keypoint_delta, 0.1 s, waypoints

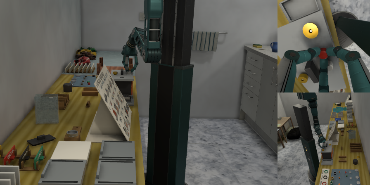R -46 443 2070, -1 100 0, 68 0 -73, 15, tips 0 -17 151, 13 7 152, -13 8 151. Base. Camera 620, 1 27 96, 100 -3 0

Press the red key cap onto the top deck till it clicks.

R499498500498501503505501497t500521488i474485480m526485480 B501500500
